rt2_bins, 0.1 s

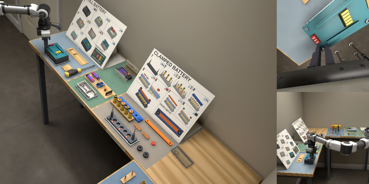R 783 76 63, 0 0 -100, -39 -92 0, 13. Base. Camera 144 -1223 1111, 56 46 -69, 74 -65 17

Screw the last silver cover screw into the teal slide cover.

0 128 128 130 128 128 135 203 128 128 128
